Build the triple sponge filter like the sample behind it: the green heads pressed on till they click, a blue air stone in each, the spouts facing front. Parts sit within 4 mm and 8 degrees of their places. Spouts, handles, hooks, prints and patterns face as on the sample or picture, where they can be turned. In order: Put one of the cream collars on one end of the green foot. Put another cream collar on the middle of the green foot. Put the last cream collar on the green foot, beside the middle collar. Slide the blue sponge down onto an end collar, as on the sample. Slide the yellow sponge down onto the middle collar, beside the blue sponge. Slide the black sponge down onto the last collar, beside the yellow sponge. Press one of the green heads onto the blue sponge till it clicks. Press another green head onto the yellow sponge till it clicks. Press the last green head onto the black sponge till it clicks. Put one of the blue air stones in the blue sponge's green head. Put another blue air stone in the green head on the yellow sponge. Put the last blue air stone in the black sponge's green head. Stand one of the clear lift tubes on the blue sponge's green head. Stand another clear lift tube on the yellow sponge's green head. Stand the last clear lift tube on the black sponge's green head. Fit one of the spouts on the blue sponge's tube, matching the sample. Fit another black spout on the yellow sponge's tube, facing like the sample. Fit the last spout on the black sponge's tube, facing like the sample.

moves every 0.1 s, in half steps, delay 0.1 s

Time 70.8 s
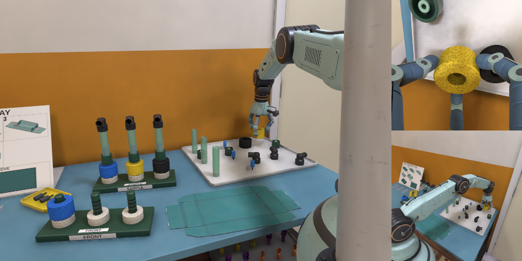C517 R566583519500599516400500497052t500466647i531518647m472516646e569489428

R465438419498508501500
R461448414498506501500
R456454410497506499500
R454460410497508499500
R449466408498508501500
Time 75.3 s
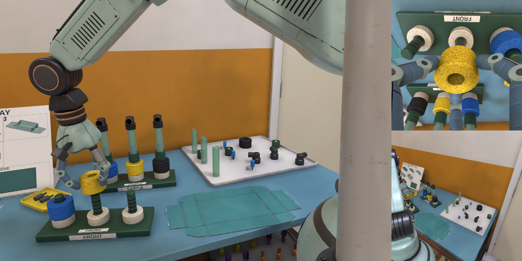C517 R433572379507599513411501545051t500467646i530517646m471515647e500463359

R500514500
R500512500
R500512500
hold
R500504500i497497499m504499499
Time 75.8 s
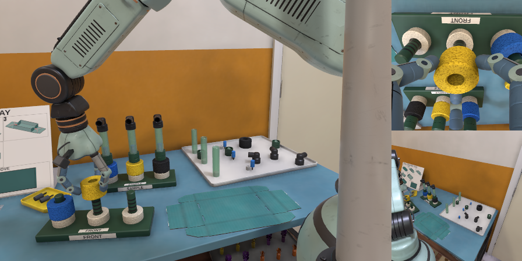C517 R433575379507599513411500545051t500467646i530517646m471515647e499464359

hold
hold
Rt500501500i498499500m502500500
Rt500501500i500501500m500499500
Rt500498500i502502500m498501500
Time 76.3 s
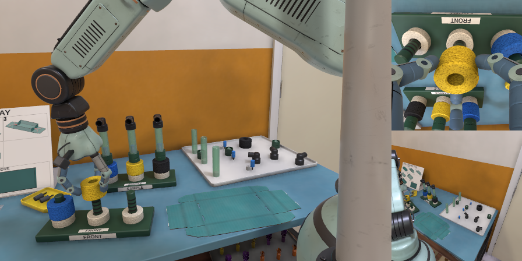C517 R433575379507599513411500545051t500466646i530517646m471516647e499464359

Rt500496500i503502500m497501500
Rt500497500
Ri501500500m497502500
Rt500499500
hold
R500492500496500501500
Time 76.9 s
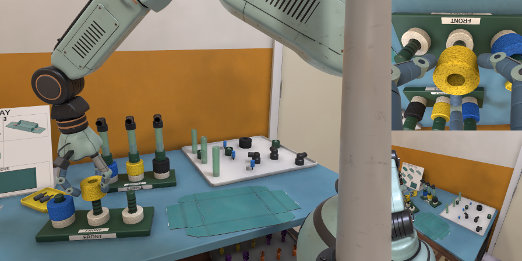C517 R433575379507599513411500545059t500463646i533519646m467518647e499464359

R501480502489500506500m500501500
R501470502484500510500
R501466504482500510500
R503474501486500507500
R501488502492500503500
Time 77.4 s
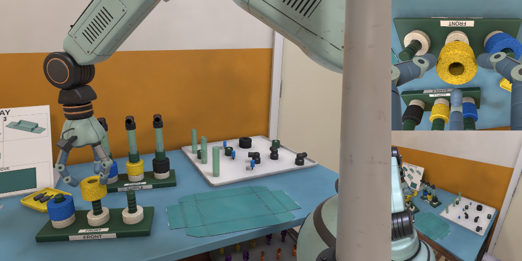C517 R433568379500600501411500545059t500462646i533519646m467519647e504459362

hold
hold
Rt500511500i490494500m511494500
hold
Rt500505500i496498500m504498500
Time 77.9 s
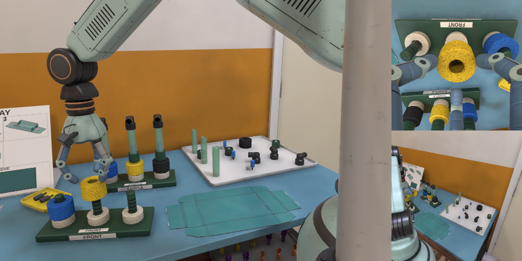C517 R432568379500600500411500545044t500470646i527515647m474515647e504459363

Rt500504499i494497498m506497498
Rt500503500i497499500m502499500
Rt500503499i496498499m505497498
Rt500505499i493496498m508495498
Rt500501500i499500500m501499500
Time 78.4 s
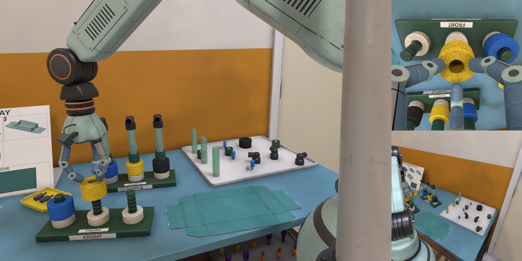C517 R432568379500600500411500545032t500475645i521512645m480512645e504459363

Rt500503499i497498499m503498499
Rt500498501i503502502m496502502
hold
hold
R500504500
R500512500m499501500
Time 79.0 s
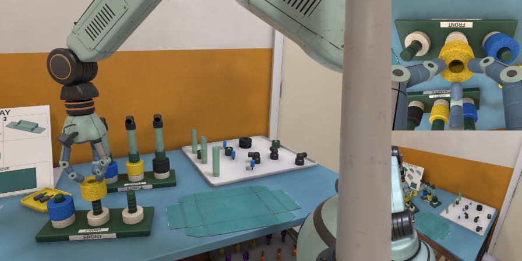C517 R432568379500600500411500545034t500475646i522513647m479512647e504459363

R500520500
R500528500
R500536500
R500538500
R500538500t500500501
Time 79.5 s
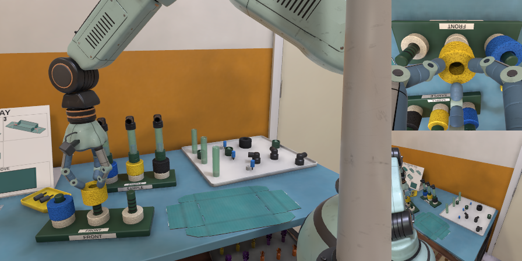C517 R433574379500600500411500545034t500475646i522513647m478512646e502462363

R500536500i501500500
R500532500
R500526500
R500518500
R500510500m499501501
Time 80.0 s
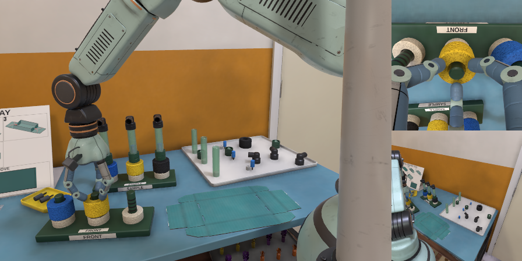C517 R433581379500600500411500545034t500475647i522513646m478512646e500466364

Rt500499500
Rm498501501
hold
R500496500t500487499i512507500m487508500
R500482500t500478499i519511500m480512499
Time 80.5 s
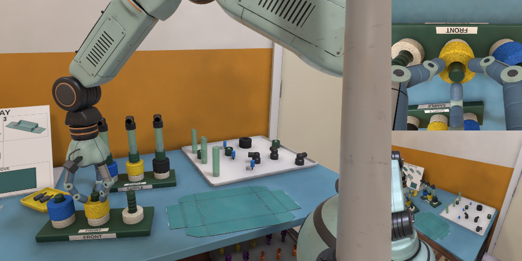C517 R433582379500600500411500545040t500472647i524514647m476514647e500466364

R504470501t500484499i514508500m484509499
R515464501t500494500i506504500m494504500
R536466506m501500500
R562468512t500502501i499500500
R585474519
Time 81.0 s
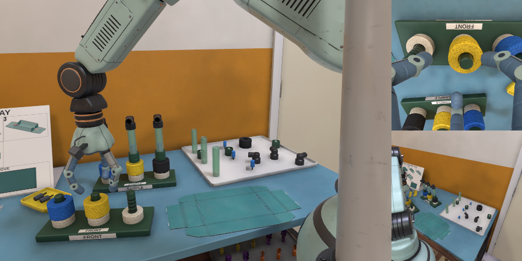C517 R440573381500600500411500545069t500457646i537522647m463522646e507456364

R598478525
R602482530502500499500
R602484536
R601486541
R598490544
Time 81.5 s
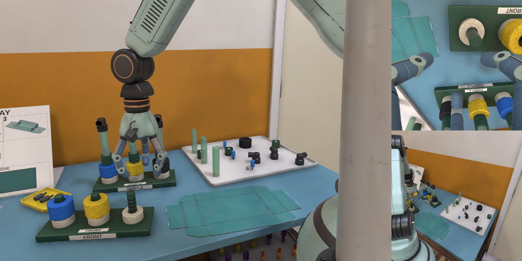C517 R467568390499600501411499545068t500458647i537521647m464522646e524443367

R595492547
R594492552501502497500
R594492556
R591494559502500499500
R588496565
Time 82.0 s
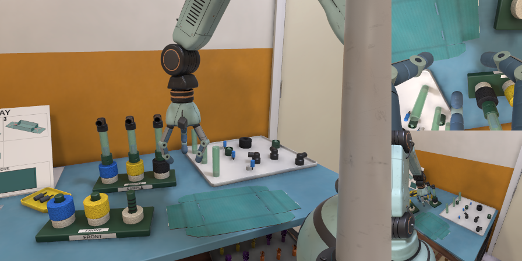C517 R493566405499600501411499545068t500458647i537521647m464522646e538436371

R584498566
R582498571
R579500574503500497500
R576500577
R573502581502500499500
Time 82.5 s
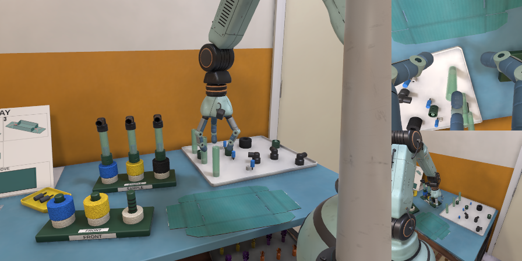C517 R514566425500600502411499545068t500458647i537521647m464522646e547436378

R570502584502500499500
R566504587
R561506589
R560506591504500499500
R554506593
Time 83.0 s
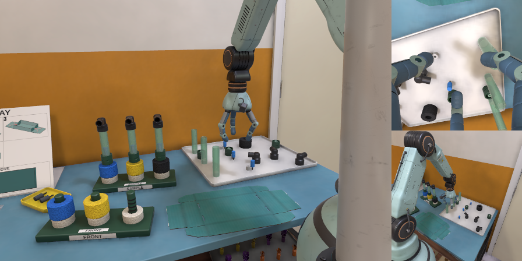C517 R532567449499600503411498545068t500458647i537521647m464522646e553441390

R550508595
R546512596
R543512599
R540514603
R535516600
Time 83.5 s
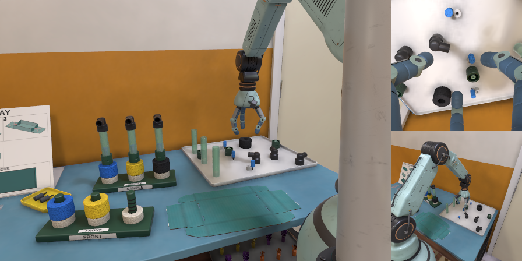C517 R544570476499600503411498545068t500458647i537521647m464522646e558454406

R529518602504500501500
R526520603
R521526603
R517532602
R513540597
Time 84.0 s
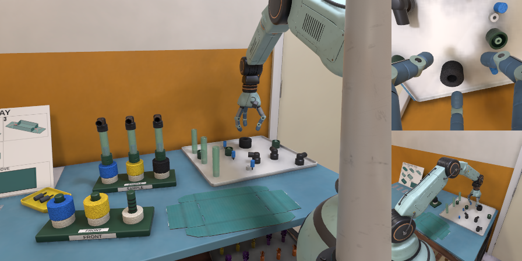C517 R550576503499600504411497545068t500458647i537521647m464522646e561477423

R506546585
R502546561504500501500
R499540532
R498528511
R497514503502500499500
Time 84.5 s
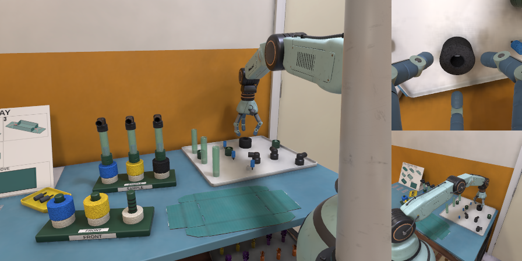C517 R551587517499600505411497545068t500458647i537521647m464522646e563501430

hold
hold
hold
R500510500
R500522500
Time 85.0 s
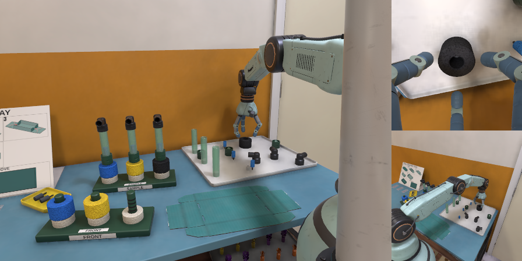C517 R551588517499600506411497545068t500458647i537521647m464522646e562502430

R500532500
R500538500
R500534500
R500524500
R500512500
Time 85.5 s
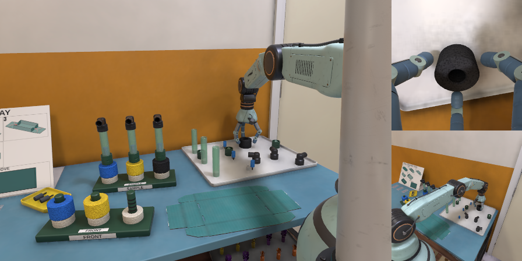C517 R551596517499600505411497545068t500458647i537521647m464522646e562508431

hold
hold
Rt500505500i496497500m504497500
hold
Rt500505500i496497500
Rt500506500i496497500m504498500
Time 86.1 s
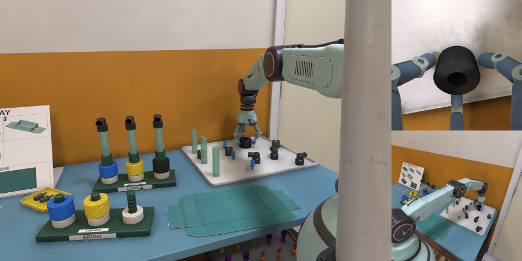C517 R551597517499600506411497545060t500463647i533519647m467519646e562508431

Rt500506500i495498500m504498500
Rt500506500i495498500m504498500
Rt500501500i499499500m501499500
Rt500504499i496497499m504497499
hold
Rt500505498i494496498m506497498
Rm505497499
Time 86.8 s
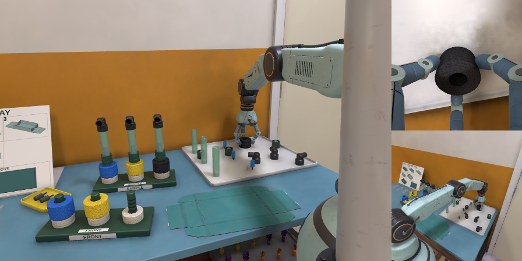C517 R551597517499600506411497545052t500468647i530517647m469518646e562508431

Rt500504499
Ri495497499
R500498500
R500486500
R499470498
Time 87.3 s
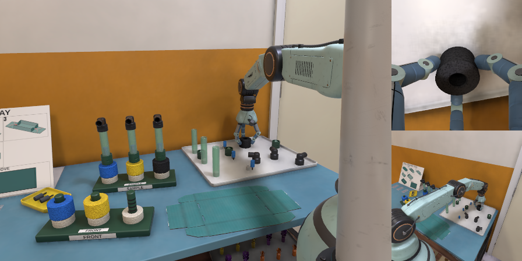C517 R551596517499600506411497545051t500468647i529517647m470517646e562507431

R496452489
R490438478
R482428455
R472432433
R465440419
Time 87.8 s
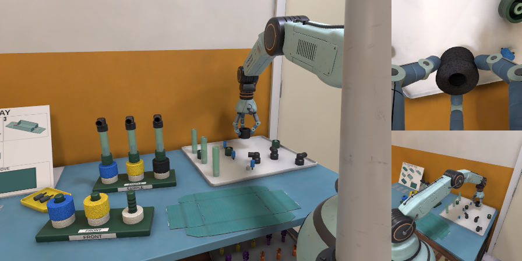C517 R547580508499600506411496545050t500469647i529517647m470517646e560483425

R461450412
R458460411
R453466408
R451472409
R449474408
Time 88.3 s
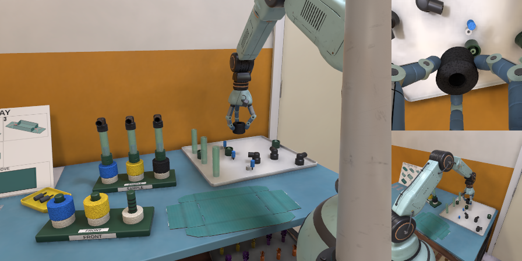C517 R536569484499600507411496545050t500469647i529516647m470517646e554458409

R449476408
R447480408m505499499
R446482411
R442484412
R442486412
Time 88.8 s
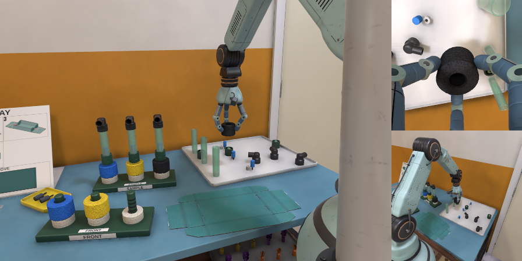C517 R522563459499600506411496545050t500469647i529516647m471518646e549445393

R440490413
R437490412
R438492414
R436492414i495499499m504497499
R434494415
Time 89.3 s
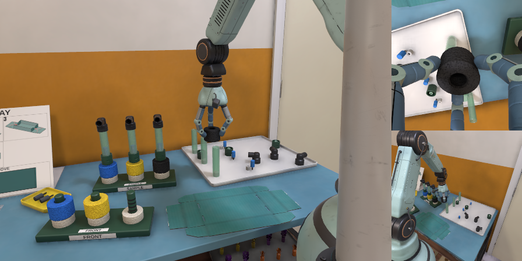C517 R505561435500600506411497545050t500469647i529517647m471518646e544438380

R433496417
R434498419
R431500418
R430502421i497497499m504497499
R428504421
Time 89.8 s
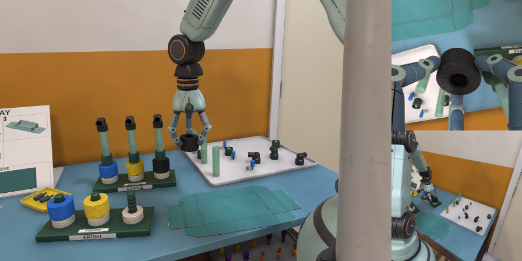C517 R487560412500600506411497545050t500469647i528518647m471518646e538437371

R429504423
R427506424
R425510425
R424514427
R425518431
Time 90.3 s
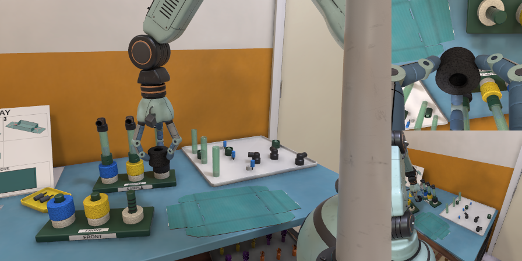C517 R467562391500600506411497545051t500468647i530517647m470517646e527440365

R430524440
R443528452499500503500
R465530472
R483526487
R497516497
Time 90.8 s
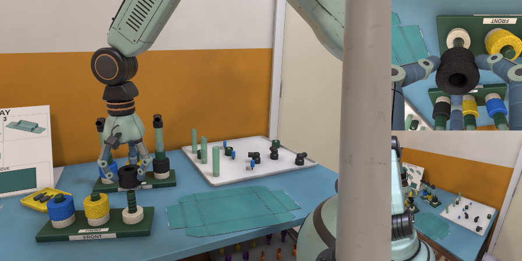C517 R455569380500600506411497545051t500469647i530517647m470517646e516446362

R500506500498500501500
hold
hold
R500508500
R498516501
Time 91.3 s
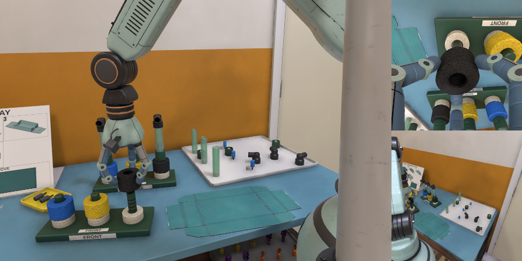C517 R455571380499600505411497545050t500469647i530517647m470517646e516447362

R498518501
R500516500
R500514500
R500512500
hold
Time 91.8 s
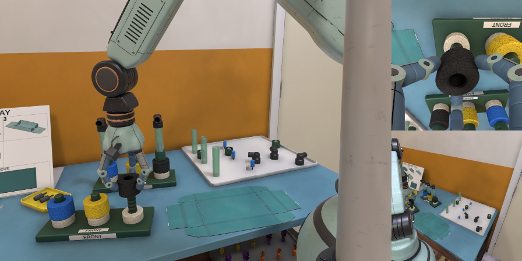C517 R455575380499600505411497545050t500469647i529517646m471517646e514449363

R500504500
hold
hold
Rt500502499i497498499m503499499
Rt500501500i499499500m501500500
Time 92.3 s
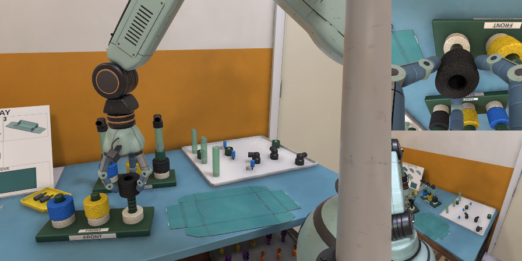C517 R455575380499600505411497545049t500469647i529517646m471517646e514449363

Rt500499500i501501500m499501500
Rt500497500i503502500m497501500
Rt500495500i505503500m495502500
Ri504502500m496502500
Rt500496500i501501500m499501500
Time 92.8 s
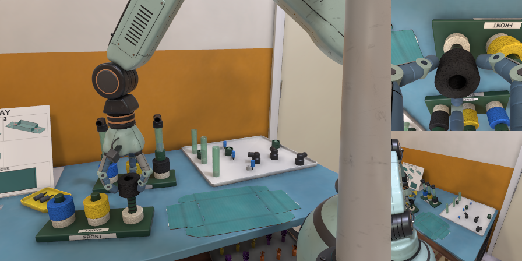C517 R455575380499600505411497545058t500464647i533519647m467519646e513449363

hold
hold
R500492500497500499500m500499500
R500484500496500499500
R499474503496500499500
R499468503496500499500
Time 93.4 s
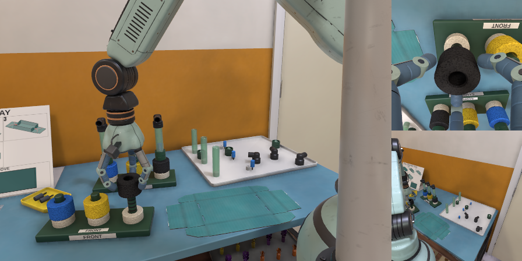C517 R455572380500600503411498545060t500462647i533519647m467519646e515448363

R499472503496500499500
R501480502496500499500
R501490502
R500496500
hold
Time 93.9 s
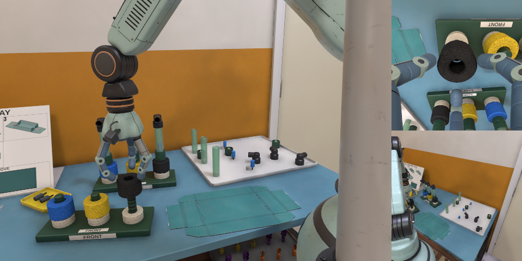C517 R455567380500600500411500545060t500462647i533519647m467519646e517446363

hold
Rt500506500i495497500m505497500
Rt500512500i490494500m510494500
Ri490494500m510494500
Rt500503499i496497499m504498499
Rt500503500i497498500m503499500
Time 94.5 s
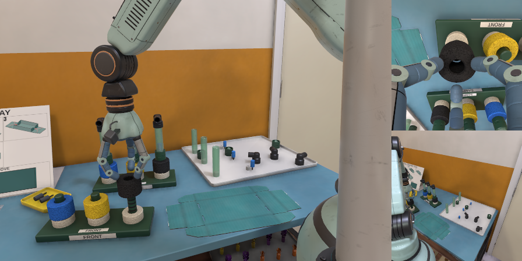C517 R454567380500600500411500545039t500472646i524514646m476514646e517446363

Rt500503499i497498499m503499499
Rt500507499i493496498m507496498
Rt500501500i499499500m501499500
Rt500503499i496497499m504497499
Rt500497501i503501502m498501502
hold
Ri503502501m497502501
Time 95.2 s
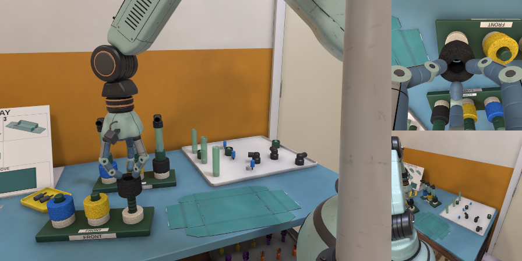C517 R455567380500600500411500545032t500475646i521512647m479512646e517446363

R500502500
R500508500
R500516500
R500526500
R500532500
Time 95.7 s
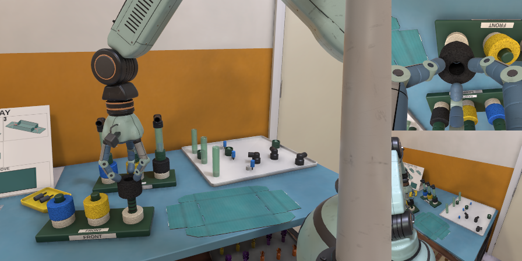C517 R455570380500600500411500545035t500474647i522512646m478513646e516448363

R500538500
R500540500
R500538500
R500536500m500500501
R500530500
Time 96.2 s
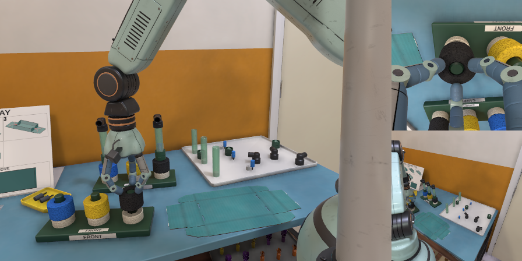C517 R455579380500600500411500545035t500474646i522512646m478513646e511452365

R500524500
Rm500501501
R500508500i501501501
hold
hold
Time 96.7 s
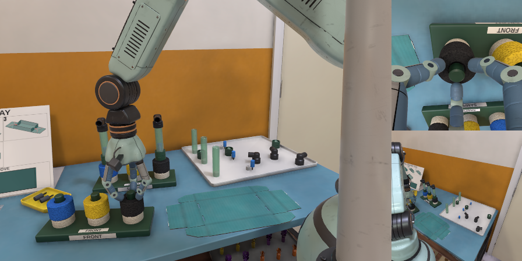C517 R455582380500600500411500545034t500475646i522513647m478513647e510454365

R500490500t500494500i506504500m494504500
R502474499t500493500i507505500m493505500
R508456504t500495500i505503500m495503500
R521446512499502498500i502501500m498501500
R543446527499504498500
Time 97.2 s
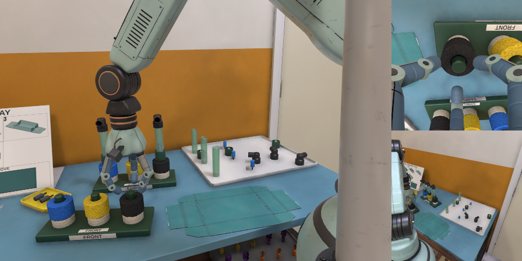C517 R457574382500600500411500545048t500468647i528516647m473516647e515449365

R565452541500506500500
R575462552500506500500
R576468560500506500500
R575476569499506498500
R572482572499504498500
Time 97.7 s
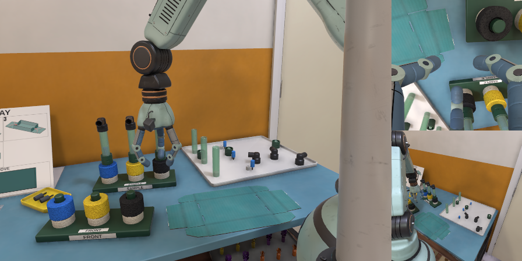C517 R476564396500600500414500550048t500468647i528516647m473516647e530439368

R567486576500504500500
R562488580502506499500
R559492585501506497500
R554494589501506497500
R547496592500506500500
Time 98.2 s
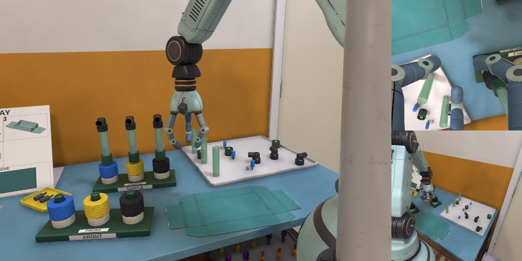C517 R492561419500600499416500554048t500468647i528516647m473516647e539438376

R542500596500506500500
R536502598501506497500
R530504598
R522508600502504499500
R518510600502506499500
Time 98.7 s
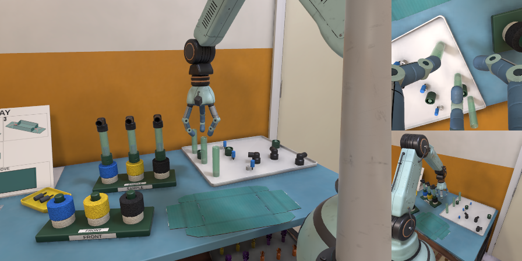C517 R501561446500600499419501558048t500468647i528516647m473516647e540446390

R512514602502506499500
R507516604502506499500
R499522600503506501500
R494526599503506501500
R490534592500504500500
